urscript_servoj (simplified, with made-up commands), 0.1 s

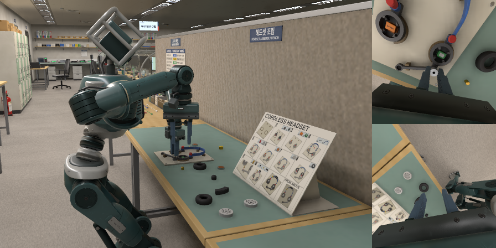R joints 77 121 -55 130 -69 104 -56, 198 -452 239, 0 0 -100, -94 35 0, 39. L joints 97 20 -111 121 -93 70 115, 317 37 46, 0 0 -100, 27 -96 0, 18. Torso joints 330. Base. Camera -121 -1472 517, 30 93 -21, 95 -31 0
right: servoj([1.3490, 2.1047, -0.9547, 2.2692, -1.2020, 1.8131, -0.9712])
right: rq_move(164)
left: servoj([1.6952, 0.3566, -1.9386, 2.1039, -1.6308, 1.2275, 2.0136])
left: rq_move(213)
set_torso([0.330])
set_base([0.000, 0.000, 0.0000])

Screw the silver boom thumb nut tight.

right: servoj([1.3484, 2.1042, -0.9567, 2.2695, -1.2037, 1.8113, -0.9708])
left: servoj([1.7040, 0.3481, -1.9608, 2.0993, -1.6297, 1.2079, 1.5257])
left: rq_move(235)
